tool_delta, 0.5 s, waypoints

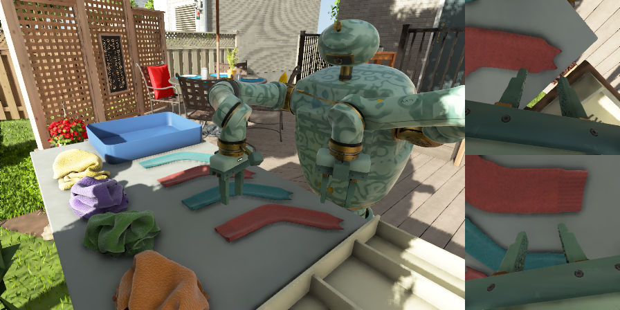R 1 363 593, 0 100 1, -63 1 -77, 45. L 254 354 560, 1 100 0, 92 0 -39, 45. Base. Camera 1232, 0 39 92, 100 -1 0

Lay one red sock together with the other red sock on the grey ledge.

R536539535499499523495 L512491539500500490495 B500500500
